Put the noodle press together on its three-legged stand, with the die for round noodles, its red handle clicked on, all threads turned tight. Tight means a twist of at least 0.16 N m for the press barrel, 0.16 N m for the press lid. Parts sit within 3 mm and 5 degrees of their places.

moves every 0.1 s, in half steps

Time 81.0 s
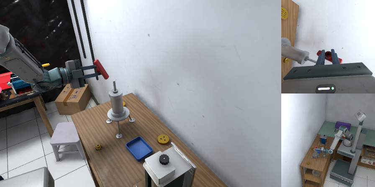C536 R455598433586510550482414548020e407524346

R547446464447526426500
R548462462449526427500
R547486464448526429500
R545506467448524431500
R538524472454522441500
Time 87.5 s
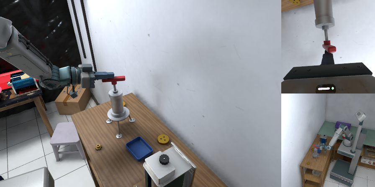C536 R469599420591522536463500593000e412519341

R461452484496500507540
R447446476498500504540
R445462475499500502540
R458480482500500500540e481486476
R472490489
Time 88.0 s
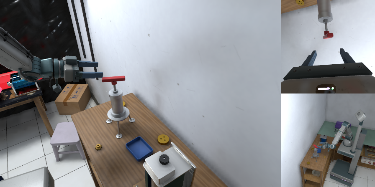C536 R458589415590524536463500593080e409512331

R485498494
hold
hold
hold
hold
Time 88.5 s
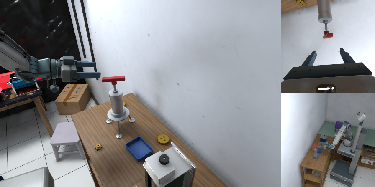C536 R456589415590524536463500593080e408512331

hold
hold
hold
hold
hold
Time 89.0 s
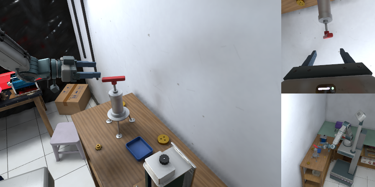C536 R456589415590524536463500593080e408512331

done
